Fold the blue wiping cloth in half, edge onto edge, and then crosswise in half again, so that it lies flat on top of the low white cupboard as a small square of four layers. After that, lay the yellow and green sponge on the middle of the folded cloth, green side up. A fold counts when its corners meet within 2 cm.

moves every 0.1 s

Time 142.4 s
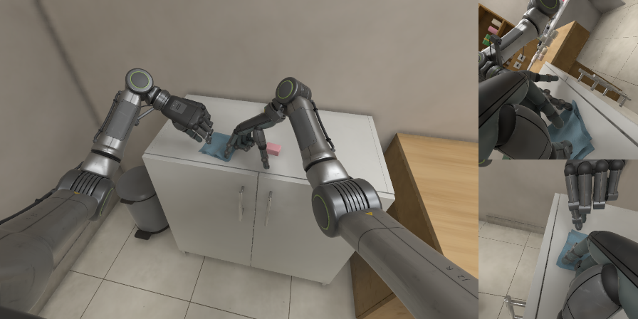C544 R506633387493594466409508542083t518487647i518624647m508552589r488548579l475546571e553599318 L471625402536591520415523547011t518465648i518424649m508448589r488452579l475453570e410612336 E513545

Ri499493502 L493495493486477502500t500505500i500495500
R501501498i499492502 L493497493485476502500t500502500i500498500
Ri500491503 L493498493484475502500t500505500i500495500
Ri500491502 L493498493484475502500t500502500i499498500
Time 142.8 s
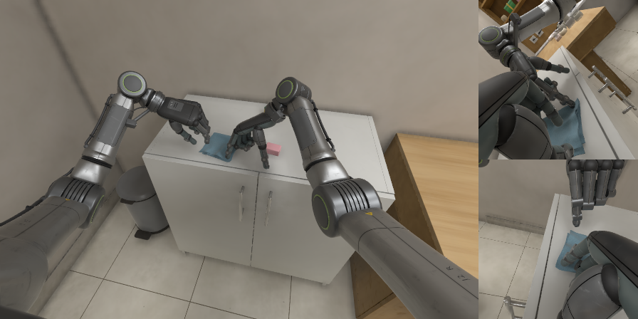C544 R506633387493594466410508542081t518487647i518620649m508552589r488548579l475546571e553599318 L468624400529595513406527520017t518469648i518420649m508448589r488452579l475453570e405614332 E513545

Ri500491502 L493499492484475502500t500504500i499495500
Ri499492502 L493499492485475502500t500502500i500498500
Ri499493502 L492498493485475502500t500505500i500495500
L492498493484475502500t500502500i500498500
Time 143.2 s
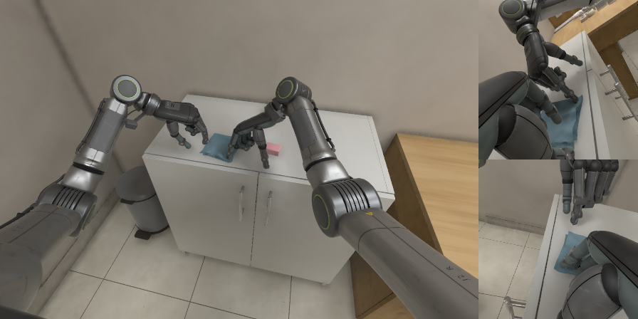C544 R506633387493594466409508542079t518487647i518616650m508552589r488548579l475546571e553599318 L466624398525597505404525492022t518472648i518417649m508448589r488452579l475453570e400616328 E513545

L492498493484475502500t500504500i499495500
Ri499495500 L492499493484475502500t500502500i500498500
Ri499497500 L492499493485475502500t500505500i500495500
Ri499498500 L492499493485474502500t500502500i500499500
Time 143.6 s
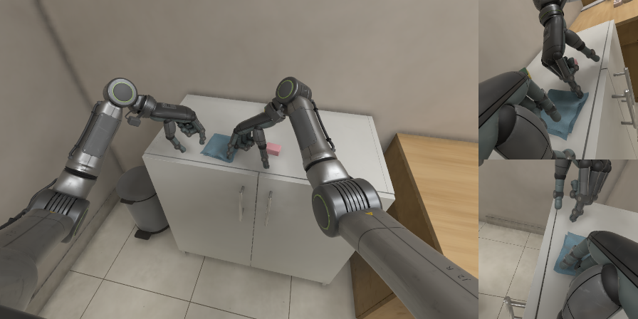C544 R506633387492594466409508542078t518487647i518615650m508552589r488548579l475546571e553599318 L463624396523597493411518459029t517477648i518411649m508448589r488452579l475453570e397617325 E513545

L492499493485474502500t501505500i500496500
L492499493484475502500t501502500i500499500
L492499493484475502500t500505500i500495500
L492499493484475503500t500501500i500498500
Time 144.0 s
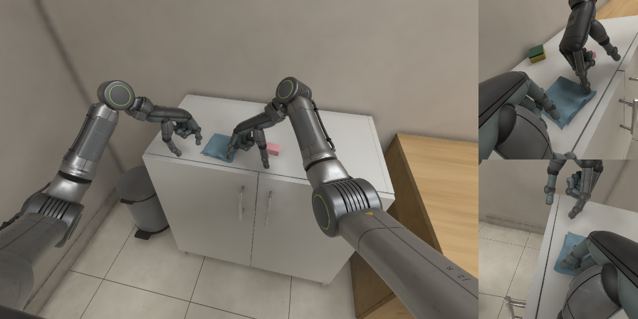C544 R506633387493594466409508542079t518487647i518615650m508552589r488548579l475546571e553599318 L460624393524595483425507434035t518481648i518408649m507448589r488452579l475453570e394618323 E513545

L491499493485476503500t500504500i500496500
L492499494486478503500t500507500i500494500
L493499495489482502500t500508500i500492500
L495499496492486501500
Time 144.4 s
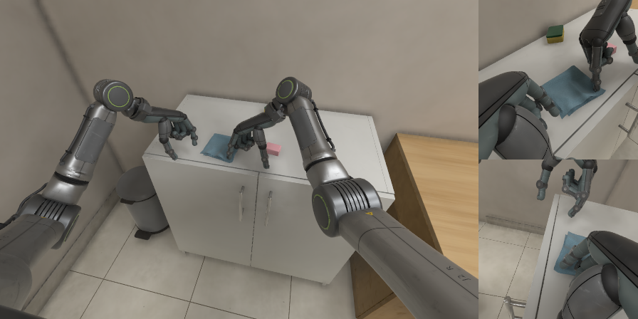C544 R506633387493594466409508542079t518487647i518615650m508552589r488548579l475546571e553599318 L457624391527593475443494418046t518488648i518400649m507448589r488452579l475453570e392618322 E513545

L497499497495492501500
Ri499497501
hold
L501499499
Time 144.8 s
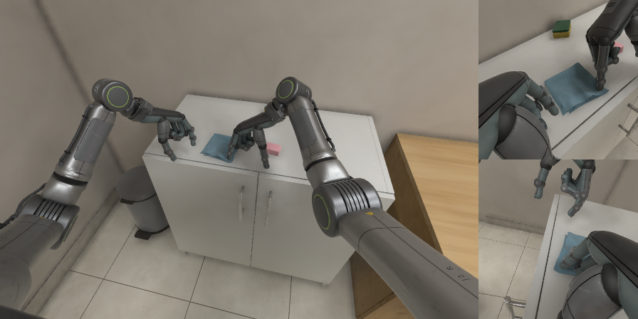C544 R506632387492594466409508542078t518487647i518615650m508552589r488548579l475546571e553599318 L457624391527592473447491416048t518489648i518399649m507448589r488452579l475453570e392618322 E513545

hold
Ri499499500
Ri499500499
Ri499501499
Ri499502499 L501499500
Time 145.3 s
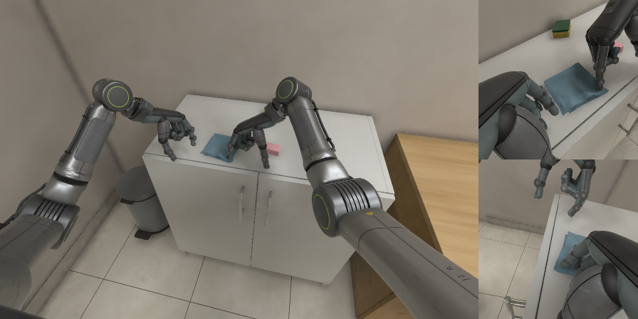C544 R506633387493594466409508542079t518487647i518616649m508552589r488548579l475546571e553599318 L457624391527592473447491416048t518489648i518399649m507448589r488452579l475453570e392618322 E513545

Ri499501500
Ri499500500
Ri499499500
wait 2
Ri499498500
Lt500503501i501497501m500500504
Ri499497501 Lt500509501i504490501m499498522
Lt500516500i506484500m498473548
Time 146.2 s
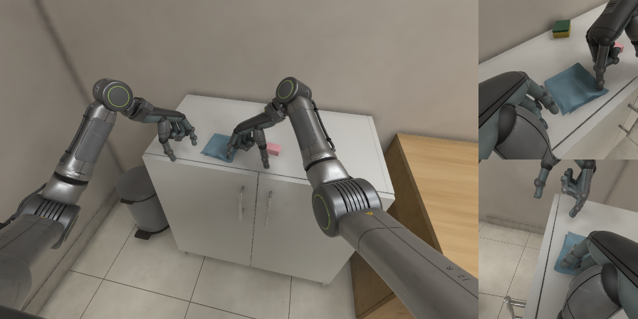C544 R506633387493594466409508542079t518487647i518616650m508552589r488548579l475546571e553599318 L457624391527592473447491416054t518493648i520394650m507449597r488452579l475453570e392618322 E513545

Ri499496501 Lt500519499i507485500m499446551
Lt500514498i506491499m501442532
Li504493499m502456510
Lm501477501
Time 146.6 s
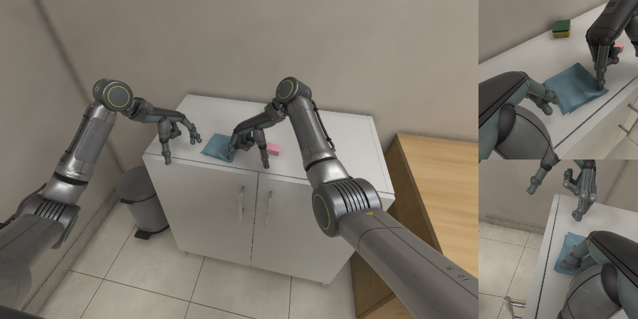C544 R506633387493594466409508542078t518487647i518615650m508552589r488548579l475546571e553599318 L457624391527592473447491416112t518512647i528378649m507386649r488452579l475453570e392618322 E513545

hold
hold
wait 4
L503503499
L505507498
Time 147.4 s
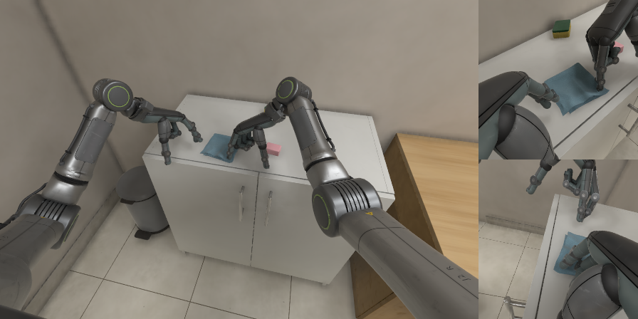C544 R506633387493594466409508542078t518487647i518615650m508552589r488548579l475546571e553599318 L457624391527592473447491416114t518513647i528375648m507376649r488452579l475453570e392618322 E513545

L507513497
L508517497
L508517497
L507514497
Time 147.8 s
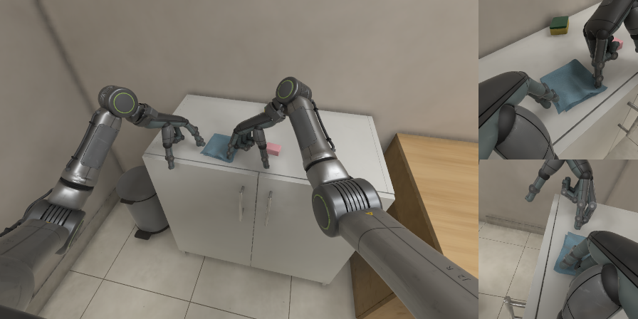C544 R506633387493594466409508542078t518487647i518615650m508552589r488548579l475546571e553599318 L459629390528592473447491416114t518513647i528375648m507376649r488452579l475453570e395621320 E513545

L505510498
L505506497
L505503497
L506502497
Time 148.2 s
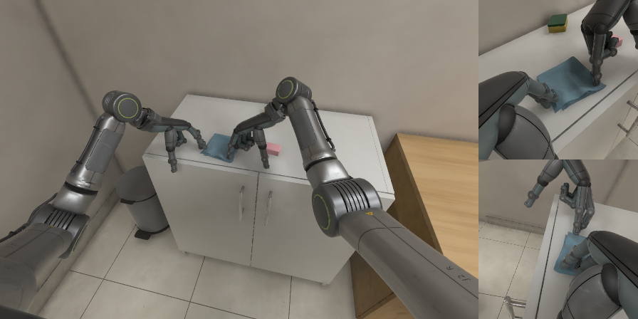C545 R506634387493594466409508541078t518487647i518615650m508552589r488548579l475546571e553600318 L460633389528592474448492415114t518513647i528375648m507376649r488452579l475453570e397625318 E513545

L506502497
L506501497m501500501
L506501496
Ri500497500 L506501496
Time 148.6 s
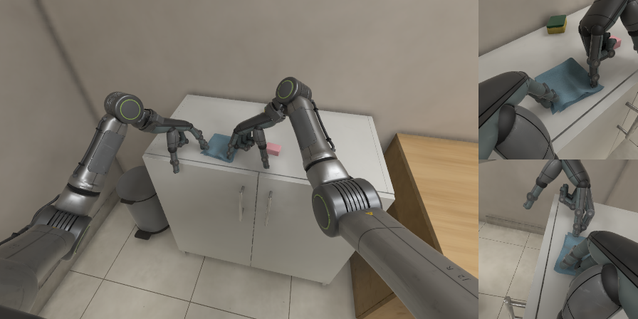C545 R506634387493594466409508541078t518487647i518615650m508552589r488548579l475546571e553600318 L462633389528593474448492415114t518513647i528375648m508375649r488452579l475453570e398626318 E513545

L506501496
L505501497
Ri500497501
Ri499496501
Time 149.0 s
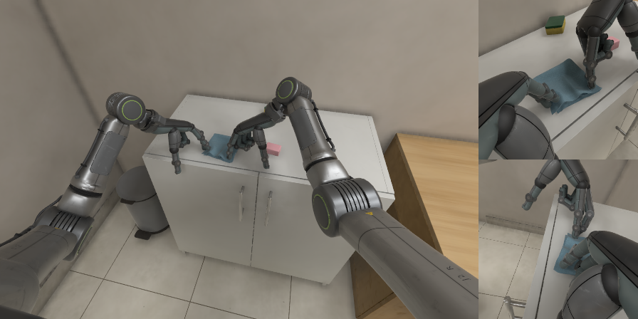C545 R506634387493594466409508541079t518487647i519616650m508552589r488548579l475546571e554600318 L463633388528593475448492415114t518513647i528375648m508375649r488452579l475453570e399626318 E513545

Ri499495501 Lm499500500
Ri499494501
hold
Lm499500501
hold
Ri500494501
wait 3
Ri499495501
hold
hold
Lm500501500
Ri499496501
hold
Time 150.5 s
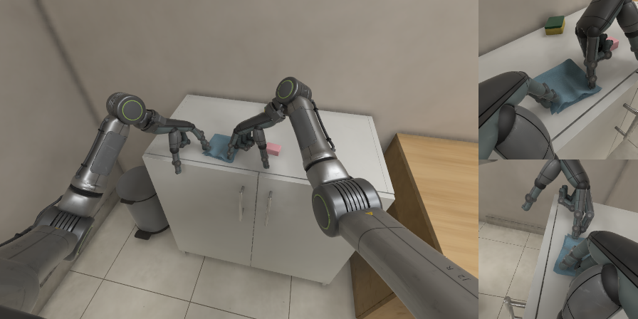C545 R506634387493594466409508541077t518487647i518613651m508552589r488548579l475546571e554600318 L463633388528593475448493415114t518513647i528375648m508375649r488452579l475453570e399626318 E513545

Ri499497500
hold
Ri499498500
Ri499498500
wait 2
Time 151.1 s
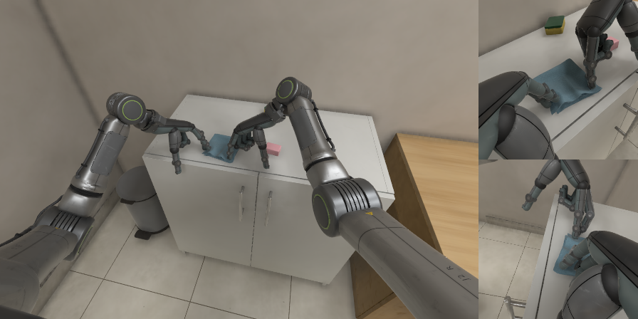C545 R506634387493594466409508541078t518487647i518614650m508552589r488548579l475546571e553600318 L463633388528593474448492415114t518513647i528375648m508375649r488452579l475453570e399626318 E513545

hold
Ri499497501 Lm499501501
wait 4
Ri499498500
hold
Ri499499500 L501501498500500502500
L502501498502500506500
